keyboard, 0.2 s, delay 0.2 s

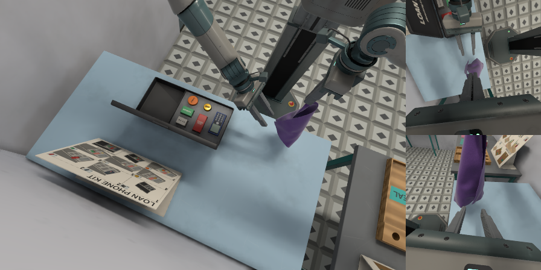R 274 731 314, 62 67 -40, -55 0 -84, 46. L 343 541 297, 0 100 0, 48 0 88, 2. Base. Camera 903, 3 95 31, 100 -3 0

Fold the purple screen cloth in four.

L> x2
